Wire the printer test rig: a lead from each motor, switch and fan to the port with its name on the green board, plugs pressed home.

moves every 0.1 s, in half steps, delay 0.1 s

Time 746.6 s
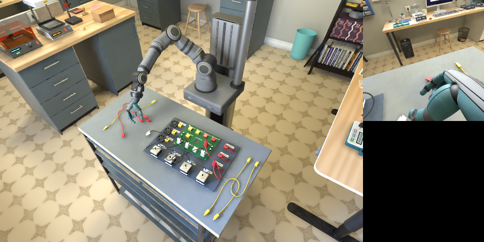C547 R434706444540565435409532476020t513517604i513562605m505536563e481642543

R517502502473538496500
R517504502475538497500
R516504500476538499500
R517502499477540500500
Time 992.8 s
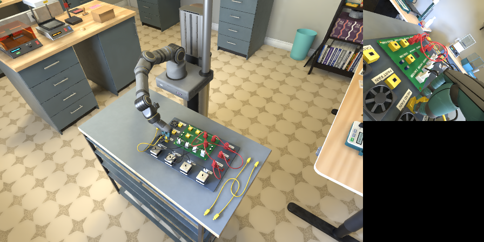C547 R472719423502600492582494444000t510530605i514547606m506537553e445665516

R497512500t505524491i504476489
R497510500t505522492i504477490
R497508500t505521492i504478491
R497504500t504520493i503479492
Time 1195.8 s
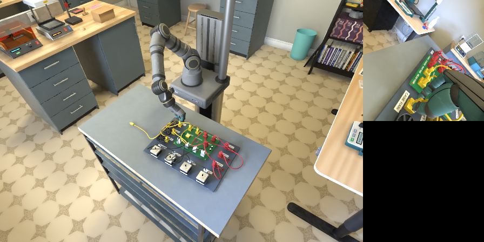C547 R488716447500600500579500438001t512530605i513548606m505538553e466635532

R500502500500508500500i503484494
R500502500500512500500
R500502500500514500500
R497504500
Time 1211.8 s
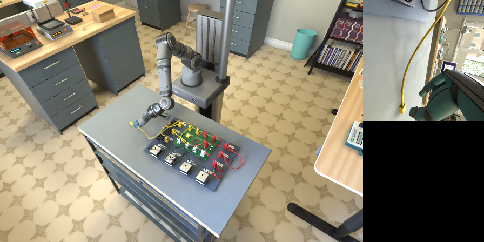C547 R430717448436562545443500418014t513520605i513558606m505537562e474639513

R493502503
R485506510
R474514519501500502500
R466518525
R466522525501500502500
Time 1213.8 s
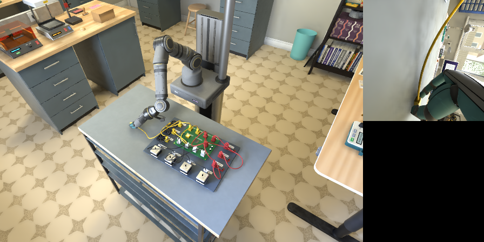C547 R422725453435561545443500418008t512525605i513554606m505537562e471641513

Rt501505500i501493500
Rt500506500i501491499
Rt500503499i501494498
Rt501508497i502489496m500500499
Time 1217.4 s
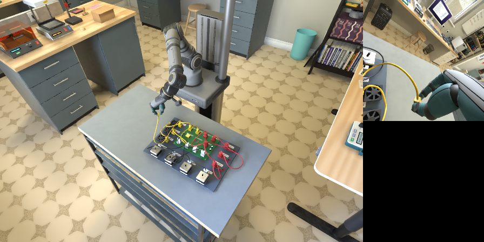C547 R464692440499600509401500487002t513528604i514548606m506537555e485629518

R548498487468532498500
R550498485467532501500
R551500487467532501500
R551500487467532504500
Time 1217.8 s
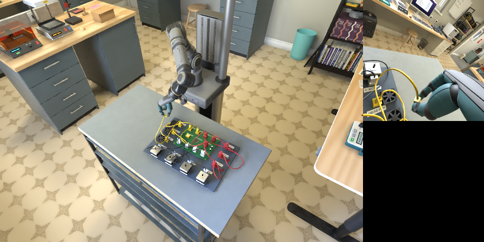C547 R473692436499599489400500507002t513528604i514548606m506537555e488628518

R551502487468532505500
R551502487469534507500
R551502484469534510500
R551504484469532510500
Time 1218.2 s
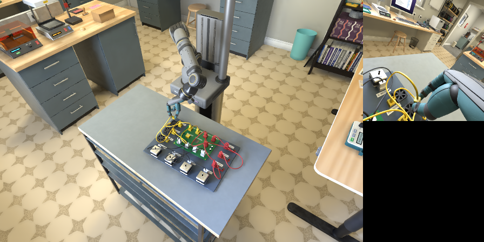C547 R482692433491595470404500527002t513528604i514548606m506537555e492628516

R553514486469532512500
R554526484469532512500
R553540486471532515500
R550550485473530514500
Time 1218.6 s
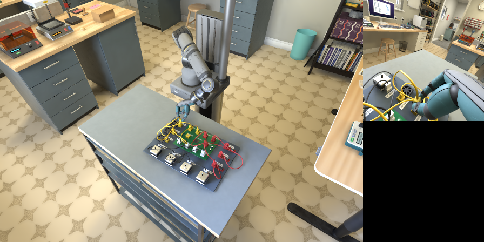C547 R493696430475586455412500548002t513528604i514548606m506537555e497632507

R540560489479524512500
R527564491486518509500
R512556496494510505500
R504542499497504503500
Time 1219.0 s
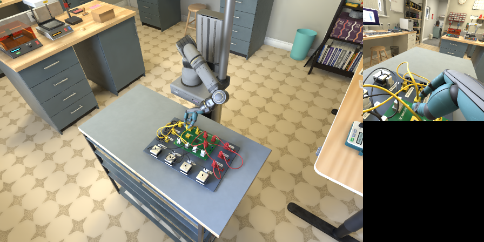C547 R498705428464579451419500558002t513528604i514548606m506537555e500638500

R498524501
hold
R498502501
hold
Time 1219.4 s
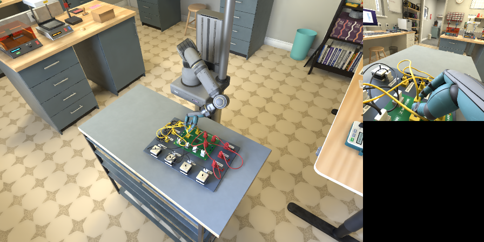C547 R498709428463579450419500559002t513528604i514548606m506537555e501641497

hold
R498502501t500509498i501490497
R498508501498500501500m500501499
R498516501495498504500
R500520500494498502500t500510497m500501498
R500520500494498502500
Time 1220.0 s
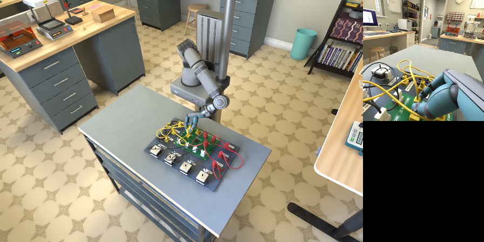C547 R498711428463578449419500559002t513528605i513548606m506538554e501641497

R498516501
R498514501
R498510501
R498506501
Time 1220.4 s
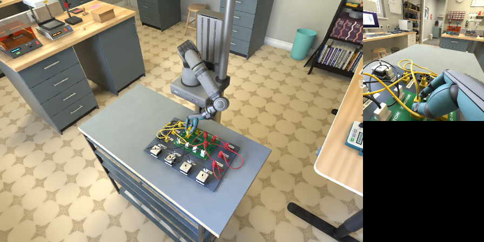C547 R498714427463576447419501558002t513528605i513548606m506538553e501642496

R498504501
Rt501511497i502488496
Rt501513496i503486495
Rt501515495i503484494
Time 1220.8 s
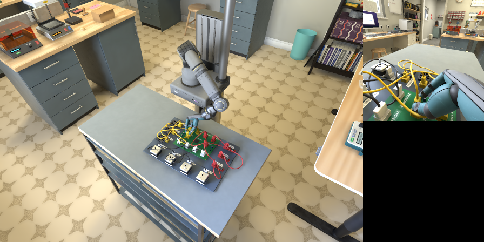C547 R498715427462576447419501558002t513529605i513548606m506538553e501643496

Rt501517494i503482493
Rt501518493i502481491
Rt502519493i503480491
hold
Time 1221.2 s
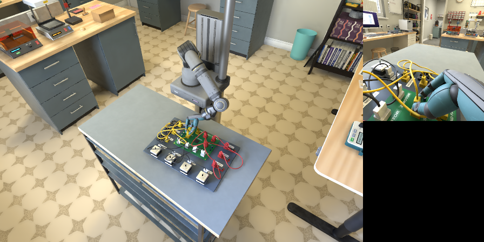C547 R498715428463576447419501558001t513529605i514547606m506538553e501643496

hold
R499500498511502491500t502518493i504482492
R497498497521502485500t501517494i503483493
R496498495529502479500t501516495i503484494
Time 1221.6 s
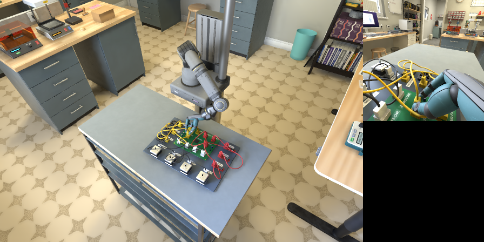C547 R498715428464578450419500559001t513529605i513547606m506538553e500643496

R496498495531502478500t501515495i503485494
R495498497531502475500t501512496i500487495
R495498497531502475500t501513496i500486495
R495498497532502476500
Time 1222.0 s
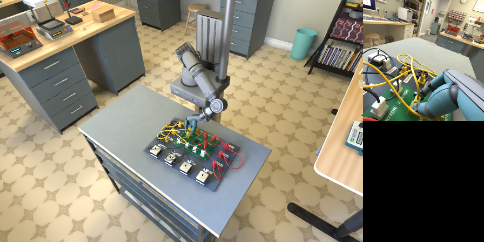C547 R498715427475591466420500560001t512529605i515547606m506538553e498646494

R495498497531502478500
R495500497531502478500
R496500498530502476500
R497500497531502475500
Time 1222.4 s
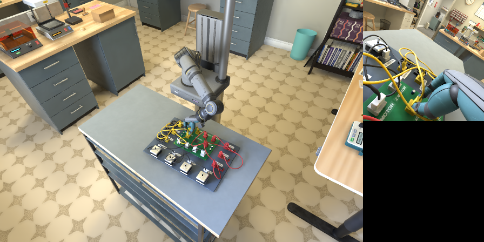C547 R498715427486597482421500561001t512529605i513547606m506538553e497650491

R496500495531502478500
R497500497521502485500
hold
hold
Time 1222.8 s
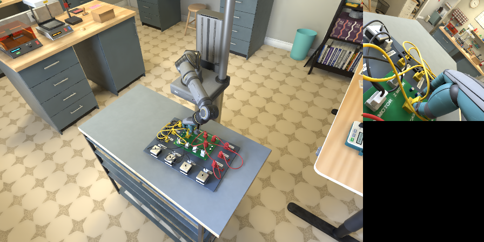C547 R498715427499600499421499562000t512530605i513547606m506538553e498657487

R498500501
hold
Rt502509497i502490496
Rt501508498i501491497
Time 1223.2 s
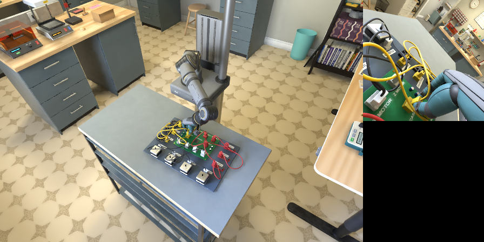C547 R498715427499600500422499562000t512530605i513546606m506538553e498658487

Rt501507498i501493497m500500501
Rt501506498i501493498
Rm500499502
Rm500499502
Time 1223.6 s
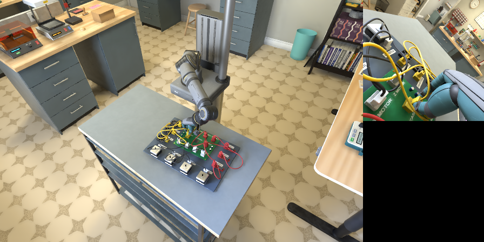C547 R498715427499600500422499562000t513531604i514546606m506538554e498658487

hold
hold
R498500501499504498500
R498500501500508500500
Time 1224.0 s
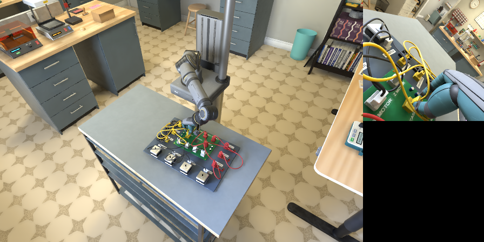C547 R498715427499600500422499562000t513531604i514545606m506537555e498658487

R498500501500514500500
R498502501500514500500t500507498i501492497
R498504501500512500500t501509498i502491497
Rt501510497i502489496m500500499
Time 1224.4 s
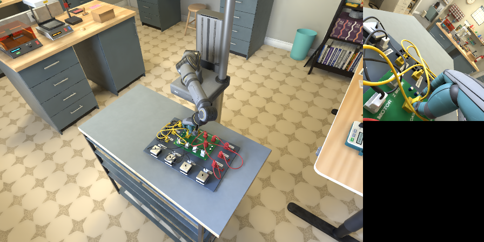C547 R498715427499600500426499567000t513530604i513546606m506537555e499659486

R500506500t501512496i502488495m500501498
Rt501513496i502486495
R497506500t501515495i502485494
R497506500m500500499
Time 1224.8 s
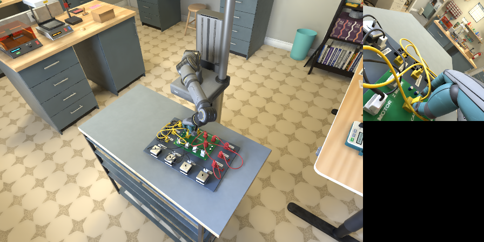C547 R498715427499600500428499569001t512529605i513547606m506538554e499660486

Ri503484494
hold
hold
R497506500500496497500
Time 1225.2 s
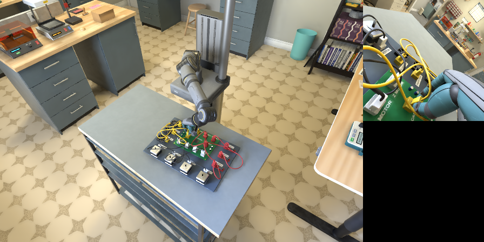C547 R498715427499600500428499569001t512529605i514548606m506538553e499660486

R497506500500492497500
R497506500500490500500
R499506498500490500500
hold
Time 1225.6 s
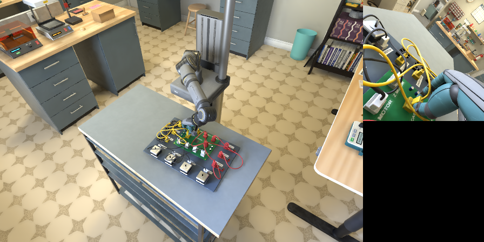C547 R498715427500600500425500566001t511529605i515548606m506538553e499659486

hold
hold
hold
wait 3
R499508498500506500500
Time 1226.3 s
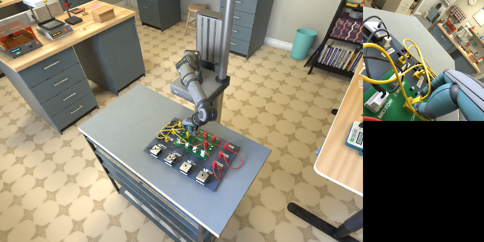C547 R498715427500600500424500565001t511530605i515548606m506538553e499659486

R499508498500512500500
R499508498500516500500
R500508500500514500500
R499508498500510500500
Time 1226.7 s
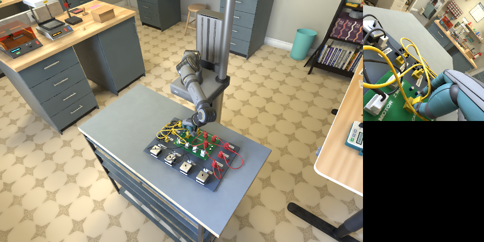C547 R498716427500600500428500570000t510530604i515548606m506538553e499660486

hold
hold
hold
R500508500
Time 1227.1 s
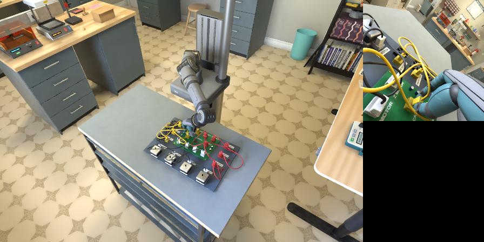C547 R498716427500600500431499572000t510530604i515548606m506538553e500662485

hold
hold
hold
R499508498500502500500t504518493i502479491
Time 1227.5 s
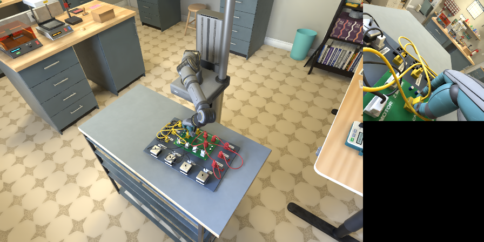C547 R498716427499600500431499572000t510530604i515548606m506538553e500662485

R499508498500506500500t505520493
R499508498500508500500i503478490
R499510498500510500500i502478490
hold
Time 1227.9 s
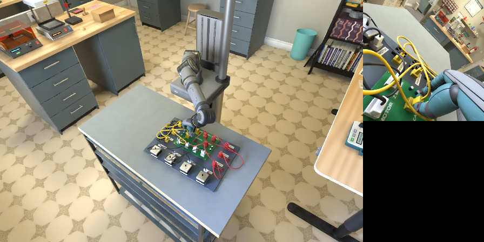C547 R498716427499600500433499575000t510530604i514548606m506538553e500663485

R499512498
hold
R499514498
hold
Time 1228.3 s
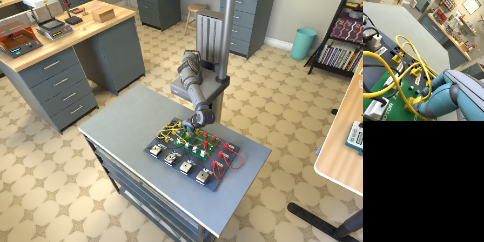C547 R498716427499600500435499576000t510530604i514548606m506538553e501664484

R499514498
R499512498
hold
hold
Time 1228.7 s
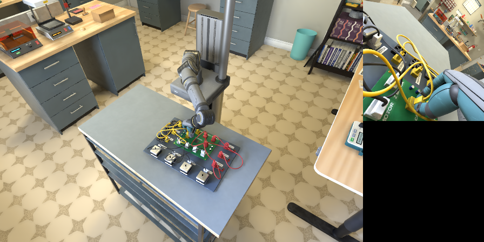C547 R498717427499600500435499576000t509530604i514548606m506538553e501664484

R499510498500498497500t506522491i504476489
R499510498500496497500i505475488
hold
R500510497500496500500
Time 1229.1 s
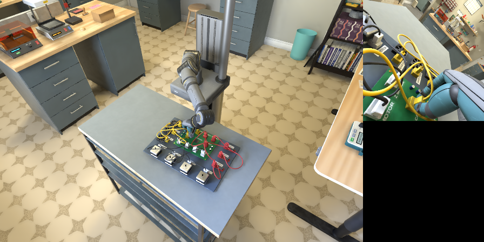C547 R498717427500600500434500575000t509530604i513548606m506538553e500664484

hold
R500508497
R499508498500498500500
R500510500
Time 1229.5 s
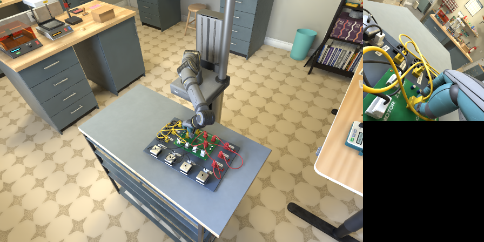C547 R498718426500600500434500575000t509530604i513548606m506538553e500664484

hold
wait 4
R499500498500500500500
hold
hold
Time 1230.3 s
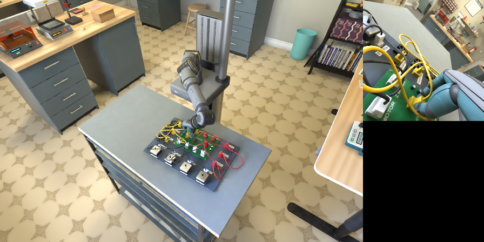C547 R498717426499600500433499575000t509530604i513548606m506538553e500663484

hold
R498500501
hold
hold
hold
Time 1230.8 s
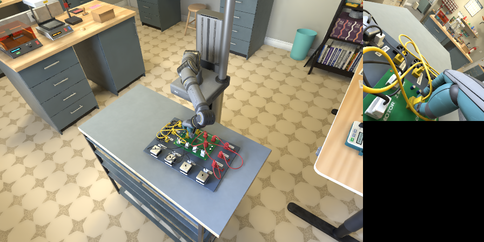C547 R498717426499600500433499575000t509530604i513547606m506538553e500663484

hold
R498498501
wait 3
Rt506521492i505477490
Rt505507497i502492496m500499502
Rt504488500i500513500m500499504
Rt503479500i499523499m500499505
Rt503477500i499525499m500500504
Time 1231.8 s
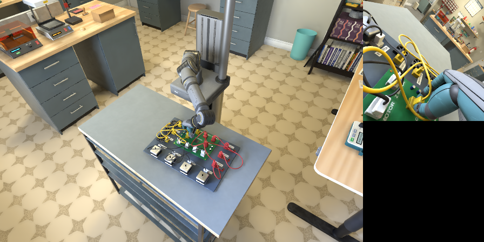C547 R498717426499600500433499574002t510528604i514549606m506537555e500663485

Rt501479499i499516499m500500505
Rt502486498i500505499m500500505
R498500501t501491498
Ri500499500
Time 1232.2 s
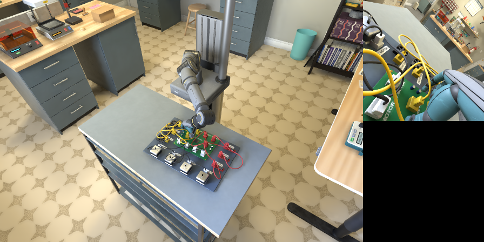C547 R498717426499600500433499574038t513503604i513571605m506536561e500663485

R500504500t500498500
R499500498t500501501
R499486498t500503501
R500464500t500504500
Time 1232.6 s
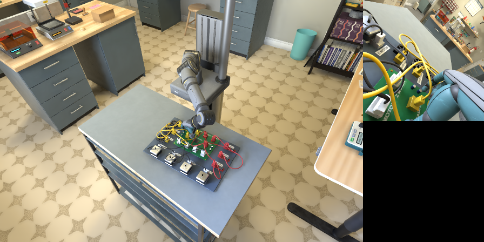C547 R498718426499600500433499574040t513501603i513571605m506537562e500663484

R498438501t500505500e531474506
R503422503t500505500e545462515
R511412507493498501500t499504501e536444519
R524418514485498504500e519430533
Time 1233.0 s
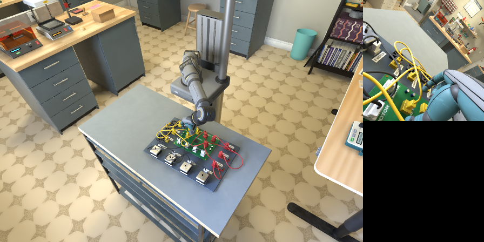C547 R498709426499600501433499574035t513506604i513571605m506537562e504660485

R540438524476496509500
R556458534469496512500
R568476543463494515500
R575484548459494513500
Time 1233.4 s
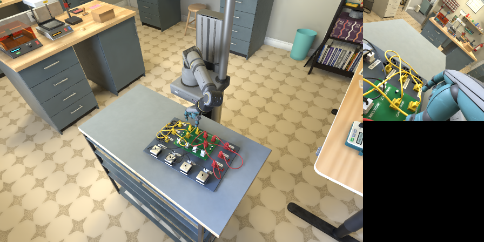C547 R504697429495599488431506573033t513508605i513571605m506537562e507645493

R581488550459494510500
R587488553458496506500
R595488557458496503500
R597486560460496499500
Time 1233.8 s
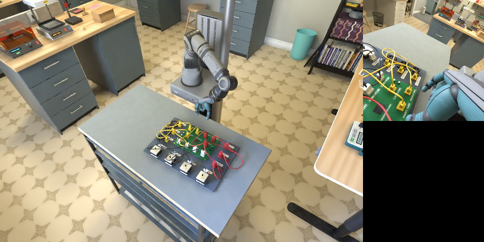C547 R519695437489592463428519567033t512508605i513571605m506537562e510632507

R600486560465496495500
R594488555470496491500
R574490543478496492500
R550492529485496494500
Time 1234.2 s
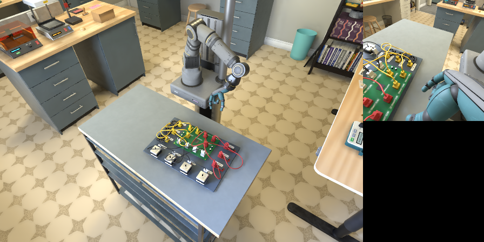C547 R538692447493580440427537558033t512508605i513571605m506537562e515625520

R523496515
hold
hold
R497498500
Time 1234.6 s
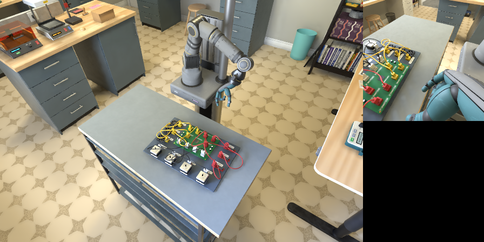C547 R543691450495577436427540555033t512508605i513571605m506537562e515624522

hold
hold
hold
hold
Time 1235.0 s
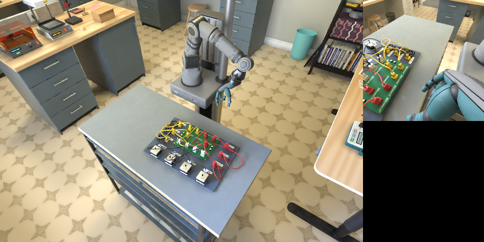C547 R543691450495577437427540555033t512508605i513571605m506537562e515624521

hold
hold
hold
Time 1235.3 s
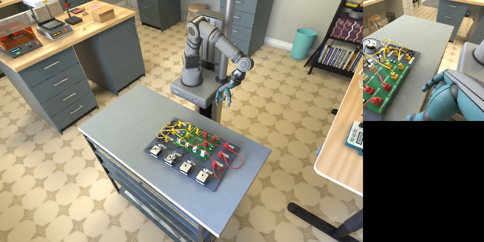C547 R543691450495577437427540555033t512508605i513571605m506537562e515624521

hold
hold
hold
hold
hold
hold
R497500500499500498500
hold
hold
hold
hold
R498498501
done
